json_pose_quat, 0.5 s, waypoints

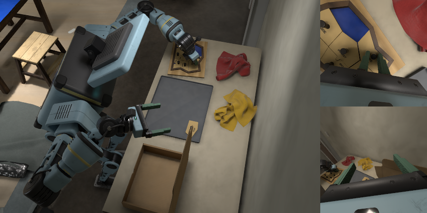R 456 -272 1210, 89 41 -21, 42 -91 4, 110. L 561 383 836, 27 20 -94, 61 -79 1, 23. Base. Camera 559 -896 2180, -10 57 -82, 99 12 -3
{"right": {"position": [0.456, -0.272, 1.210], "rotation": [0.119, -0.757, -0.182, -0.615], "gripper": 0.110}, "left": {"position": [0.561, 0.383, 0.836], "rotation": [0.051, -0.932, -0.318, -0.164], "gripper": 0.023}, "base": [0.000, 0.000, 0.000]}

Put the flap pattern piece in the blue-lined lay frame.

{"left": {"position": [0.562, 0.381, 0.855], "rotation": [0.051, -0.933, -0.316, -0.164], "gripper": 0.027}}
